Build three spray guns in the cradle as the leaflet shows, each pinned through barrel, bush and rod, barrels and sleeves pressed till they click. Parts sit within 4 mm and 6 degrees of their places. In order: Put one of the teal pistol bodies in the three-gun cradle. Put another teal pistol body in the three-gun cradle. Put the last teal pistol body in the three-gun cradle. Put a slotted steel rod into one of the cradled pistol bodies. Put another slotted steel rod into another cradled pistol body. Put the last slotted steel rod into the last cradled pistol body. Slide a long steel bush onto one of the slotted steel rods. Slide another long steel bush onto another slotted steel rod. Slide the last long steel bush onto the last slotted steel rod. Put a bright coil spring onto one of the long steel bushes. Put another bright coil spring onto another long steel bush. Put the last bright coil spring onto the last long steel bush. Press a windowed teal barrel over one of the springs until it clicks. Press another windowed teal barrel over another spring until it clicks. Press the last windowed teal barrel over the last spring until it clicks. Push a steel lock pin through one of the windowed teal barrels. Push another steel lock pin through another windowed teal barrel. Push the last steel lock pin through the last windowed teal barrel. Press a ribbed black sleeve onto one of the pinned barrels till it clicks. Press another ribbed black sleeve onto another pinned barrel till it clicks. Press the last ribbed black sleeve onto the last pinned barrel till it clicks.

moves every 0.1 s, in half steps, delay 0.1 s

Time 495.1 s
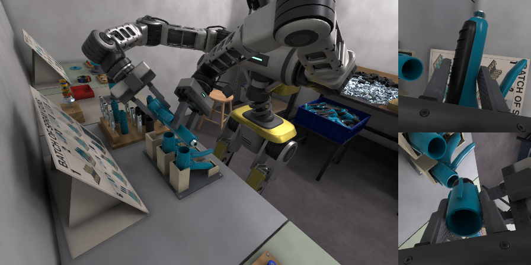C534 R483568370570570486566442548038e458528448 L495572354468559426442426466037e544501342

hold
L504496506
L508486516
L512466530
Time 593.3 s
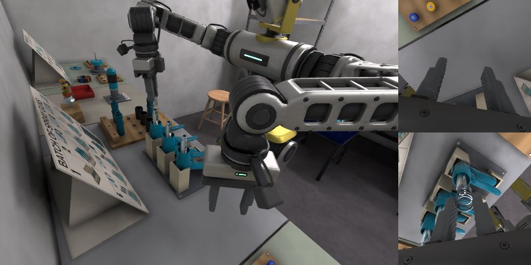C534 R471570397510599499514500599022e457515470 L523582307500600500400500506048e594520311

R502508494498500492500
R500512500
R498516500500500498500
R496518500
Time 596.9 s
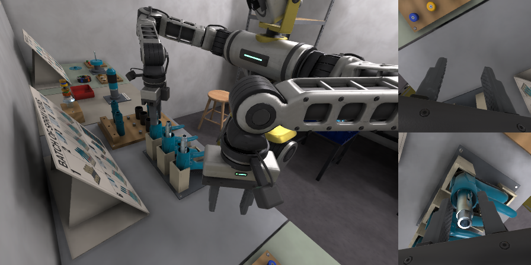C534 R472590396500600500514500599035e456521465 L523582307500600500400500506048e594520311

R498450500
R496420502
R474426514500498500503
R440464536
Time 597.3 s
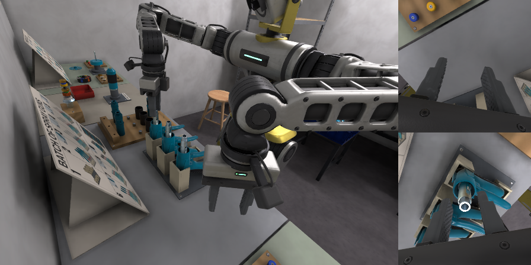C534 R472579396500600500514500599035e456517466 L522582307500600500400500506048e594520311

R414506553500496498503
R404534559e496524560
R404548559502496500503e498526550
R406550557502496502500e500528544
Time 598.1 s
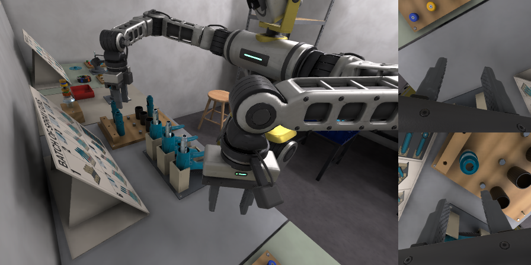C534 R435589418501600500509500600044e456525487 L522582307500600500400500506048e594520311

R482522510500498502503
R494508504
R500502500
hold
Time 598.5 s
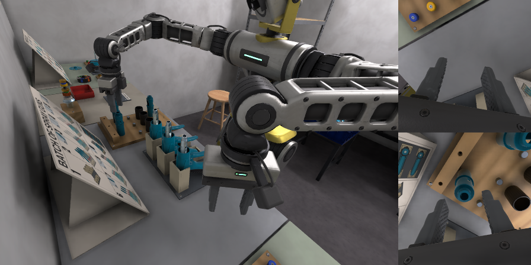C534 R430594421500600500508500600047e456528488 L523582307500600500400500506048e594520311

hold
hold
hold
R500514500
R502530500500502500500
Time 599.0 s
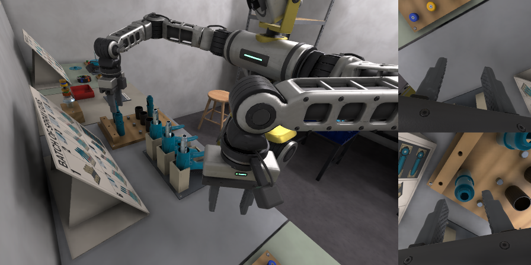C534 R430594421500600500508500600047e456528488 L523582307500600500400500506048e594520311

R502550500
R500560498
R500552500
R500536500
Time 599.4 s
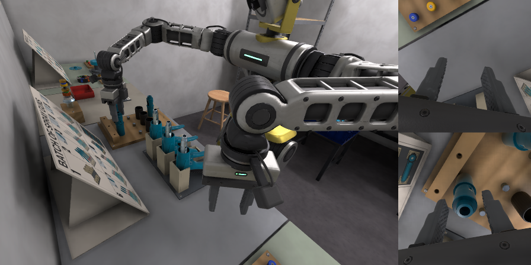C534 R430606421500600500509500600047e455532486 L523582307500600500400500506048e594520311

R500520500
hold
hold
R500500500500500500472
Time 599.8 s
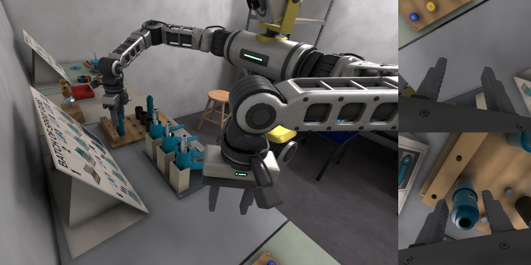C534 R430609421500600500509500600047e455534485 L523582307500600500400500506048e594520311

hold
hold
hold
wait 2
R500484502
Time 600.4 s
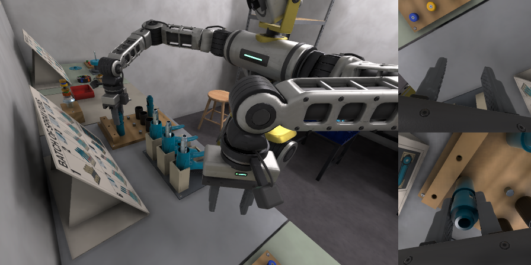C534 R430609421500600500509500600030e455534485 L523582307500600500400500506048e594520311

R500464502
R500432500
R504408496
R516394484e504456498
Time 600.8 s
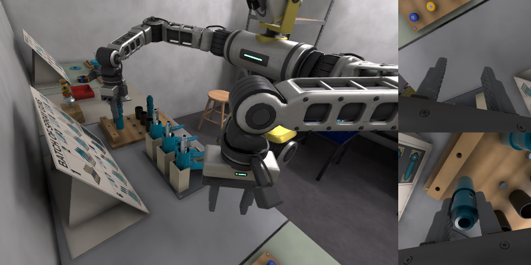C534 R430599421500600500509500600030e456531487 L522582307500600500400500506048e594520311

R534396472e504454488
R558414454e502460474
R576432439500502498500e500464460
R581440433
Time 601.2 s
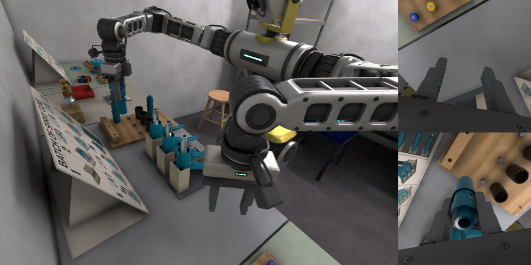C534 R440578414500600500509500600030e456522485 L523582307500600500400500506048e594520311

R583442433500502500500
R583444433500502500500
R583444433500502500500
R581444431500502500500
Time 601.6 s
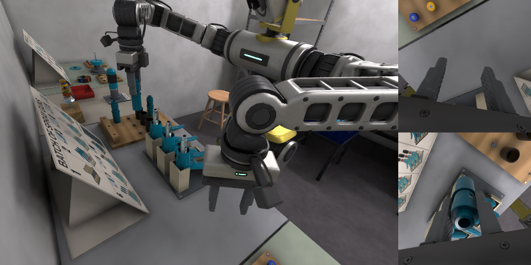C534 R458565399500600500511500599030e457514473 L523582307500600500400500506048e594520311

R581444431500502498500e523458428
R583444433500502498500e531456426
R583444433500502500500
R581444433498502500500
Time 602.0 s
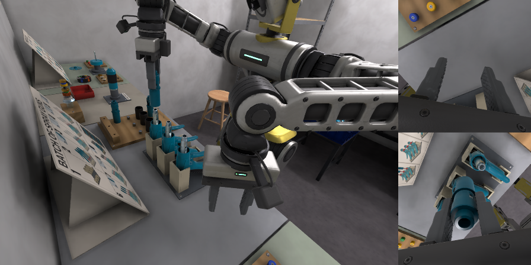C534 R477553384500600501512499599030e462505456 L523582307500600500400500506048e594520311

R581448433498502500500
R579472435500502500500
R574504441500502500500
R546550464e516512462
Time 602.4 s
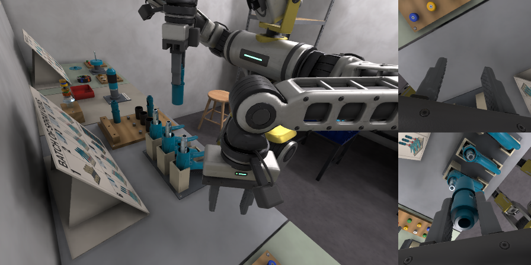C534 R495544370500600501514499599030e472499440 L523582307500600500400500506048e594520311

R514582486e492526486
R498576500
R498548502
R500522500
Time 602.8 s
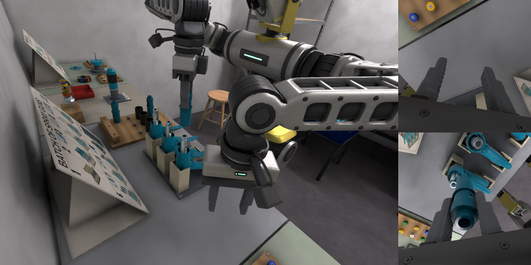C534 R498558367500600500514500599030e473503434 L522582307500600500400500506048e594520311

hold
hold
hold
R500502486
R500506470
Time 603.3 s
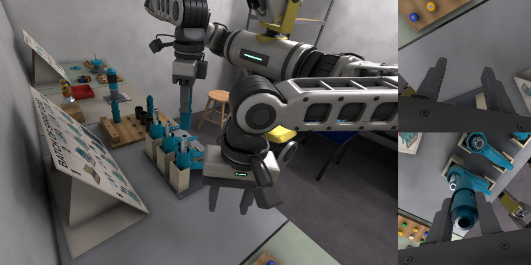C534 R498561367500600500514500599030e472505434 L523582307500600500400500506048e594520311

R502512470
R502516480498500500500
R500520492
R498528498
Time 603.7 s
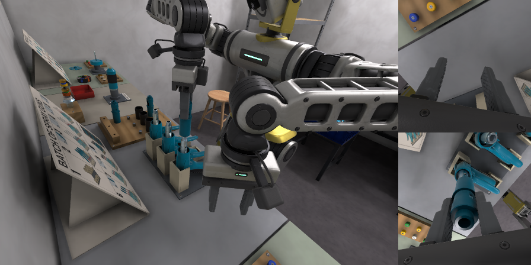C534 R499563361500600500514500599030e475507429 L523582307500600500400500505048e594520311

R500546500
R500562500
R500562500
R500554500
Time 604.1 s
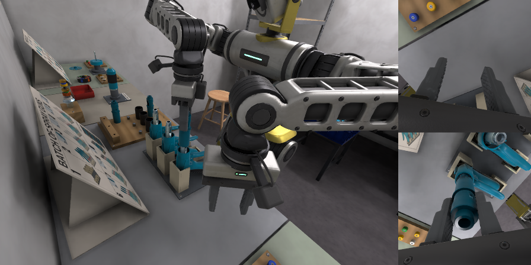C534 R498573361500600500514500599030e473511428 L523582307500600500400500506048e594520311

R500548500
R500546500
R500544500
R500542500e502514492
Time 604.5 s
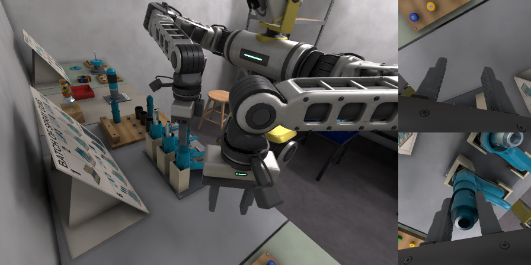C534 R499584361501600499514501599030e472517427 L523582307500600500400500506048e594520311

R500540500
R498544502
R498536502
hold
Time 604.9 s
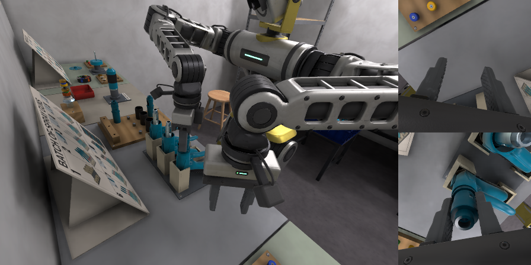C534 R499588361500600499514501599030e472518426 L523582307500600500400500506048e594520311

hold
hold
R498508502
R498500502502500500515
R498498502
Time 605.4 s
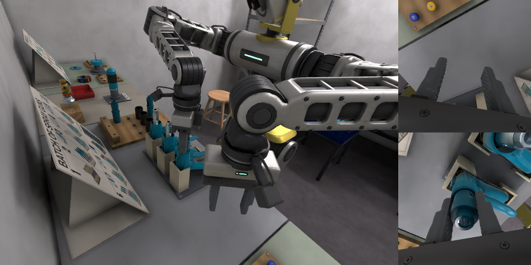C534 R499589361500600499514501599030e472519426 L523582307500600500400500506048e594520311

hold
hold
R500496500
R500484500
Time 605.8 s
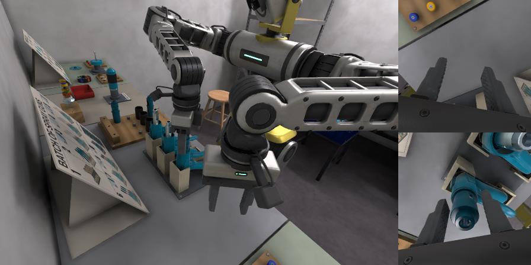C534 R499589361500600500514500599045e472519426 L523582307500600500400500506048e594520311

R500464500
R500432500
R494410504
R472420530
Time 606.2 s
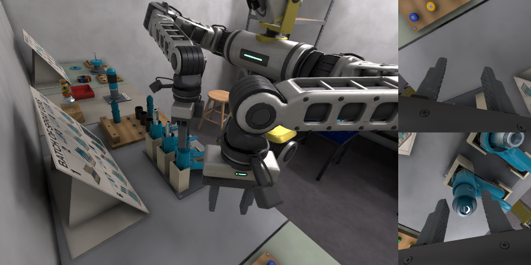C534 R498581361500600500514500599045e472515428 L522582307500600500400500506048e594520311

R446446558
R427482577
R419510585500498500500e455502592
R417526587e459510596
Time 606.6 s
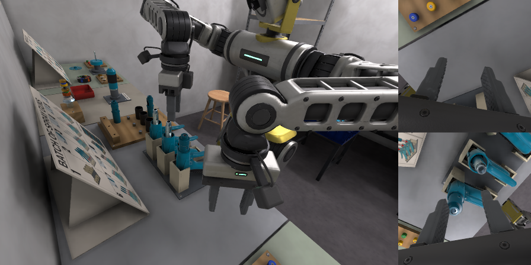C534 R488568372500600499514501599045e466509441 L523582307500600500400500506048e594520311

R417526587e467516596
R419526589
R417526589502498500500
R417526587
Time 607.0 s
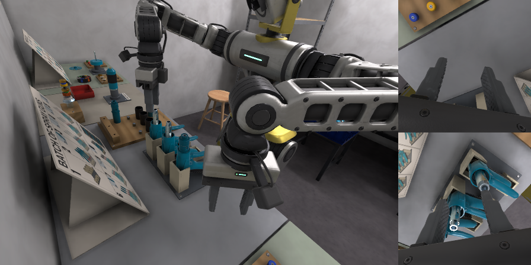C534 R470574391500600499513501599045e458513463 L523582307500600500400500506048e594520311

R417526587
R417524587e501522582
R419524589e507518576
R419524587500498500500e511520570
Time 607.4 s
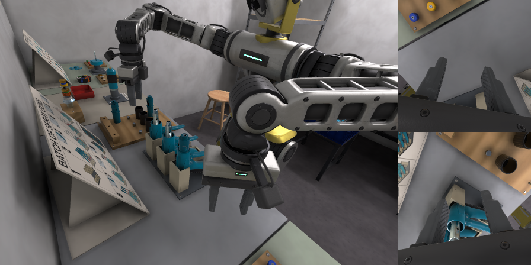C534 R451580410500600500512500599045e456519482 L522581307500600500400500506048e594520311

R417526587e513524564
R417526587e512524554
R419526587502498502500e512520544
R423528581e510518534
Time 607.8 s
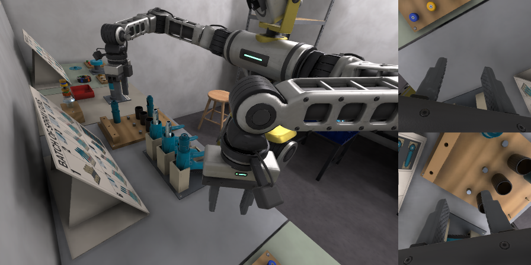C534 R433585429501600499512501599045e459524496 L523582307500600500400500506048e594520311

R433532571e508514524
R454532546e504510512
R478528522e500512504
R492518506
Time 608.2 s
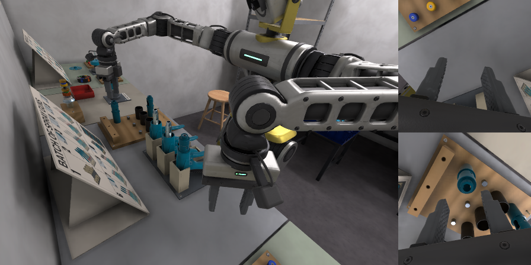C534 R418592444500600500511500599045e461527502 L522582307500600500400500506048e594520311

R498506502
hold
hold
R502514498
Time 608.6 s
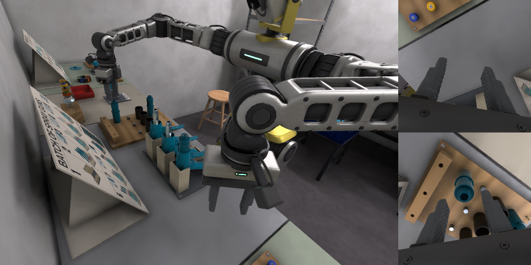C534 R417594445500600500511500599045e461528502 L523582307500600500400500506048e594520311

R502530496
R502550498
R500560500
R500554500
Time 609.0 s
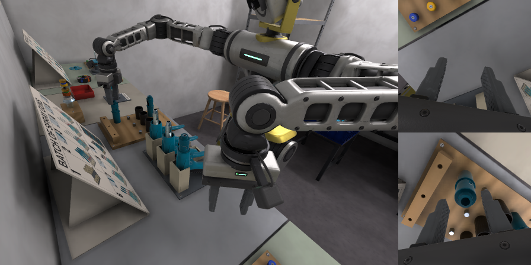C534 R418601445500600500511500599045e460530501 L523582307500600500400500506048e594520311

R500538500
R500520500
hold
hold
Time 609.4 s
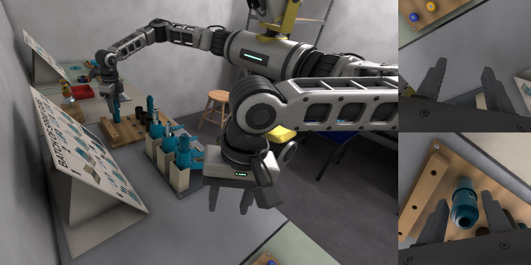C534 R418609445500600500511500599045e459533500 L523582307500600500400500506048e594520311

R500498500500500500474
hold
hold
hold
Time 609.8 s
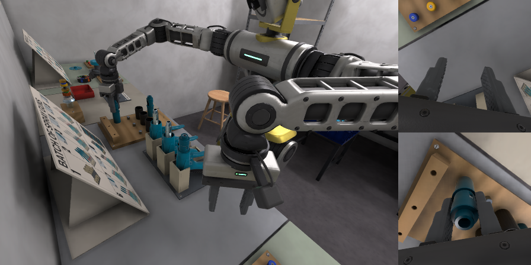C534 R418609445500600500511500599030e459533500 L523582307500600500400500506048e594520311

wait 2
R500486500
R502466498
R512438490
R524420478
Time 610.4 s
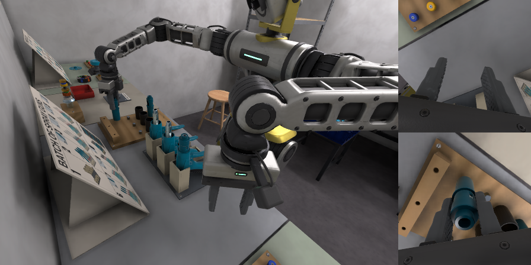C534 R418604445500600500511500599030e460532501 L522582307500600500400500506048e594520311

R544420460500502500500e502470498
R564430441e498468486
R573438433e494470474
R577442429e492472466
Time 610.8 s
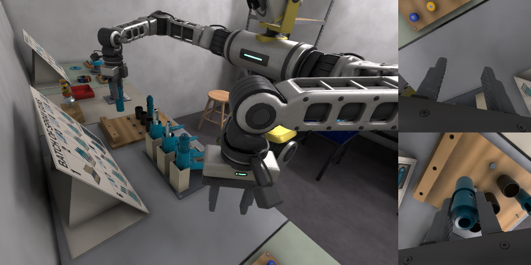C534 R429587435499600500511500599030e460526500 L523582307500600500400500506048e594520311

R577444429500502498500e492470460
R577446429e492468452
R577446429e494464448
R577444429e496464440
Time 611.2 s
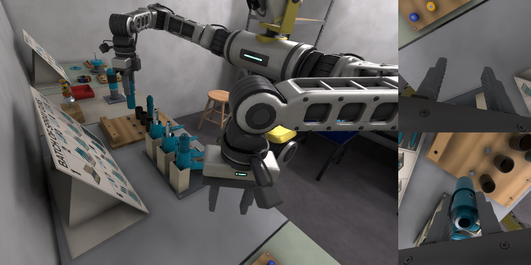C534 R446575419500600500512500599030e458519492 L522582307500600500400500506048e594520311

R577444429e500462438
R577444429498502500500e505458432
R577444429
R577444429
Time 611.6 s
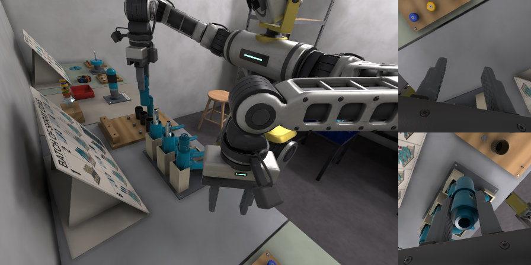C534 R462564406500600500513500599030e458510478 L522582307500600500400500506048e594520311

R577446429
R575454431
R564490441500502498500e521478434
R548530456
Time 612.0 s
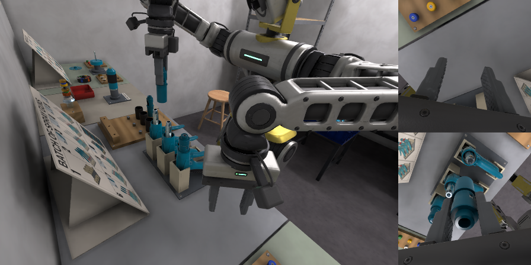C534 R481552389500600500513500599030e463502461 L523582307500600500400500506048e594520311

R526542476
R508536492
R500520500
hold
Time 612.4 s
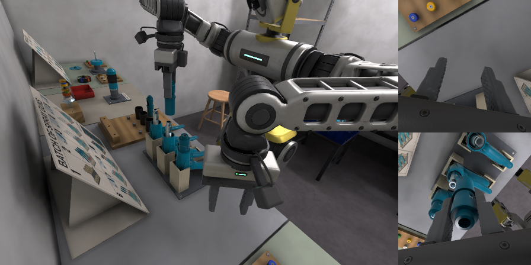C534 R486560384501600500514500599030e464503453 L522582307500600500400500506048e594520311

hold
hold
R500504486500498502500
R498510470
R500514470
